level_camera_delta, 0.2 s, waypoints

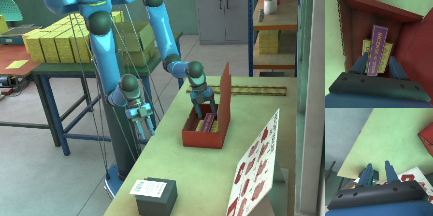R -162 790 1266, 22 91 -36, 85 0 53, 36. L 102 833 1460, 18 98 -6, 94 -18 -29, 60. Base. Camera 925, -6 47 88, 99 12 0

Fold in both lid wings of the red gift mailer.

R500500500 L498478514495500483500 B500500500
